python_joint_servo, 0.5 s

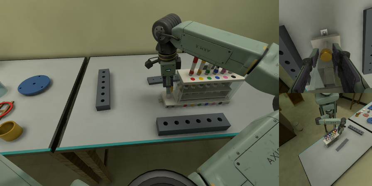R joints 41 111 -78 111 -73 101 -38, 654 101 94, 6 -17 -98, 94 34 0, 32. Torso joints 611. Base. Head 26 46. Camera 228 35 481, 62 30 -72, 44 -90 0
arm.servo_j([0.711, 1.938, -1.370, 1.934, -1.267, 1.756, -0.661])
arm.gripper.move(0.032)
torso.move(0.611)
base.move(0.000, 0.000, 0.000)
head.move(0.453, 0.803)

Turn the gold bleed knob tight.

arm.servo_j([0.792, 1.831, -1.262, 2.051, -1.371, 1.742, -1.410])
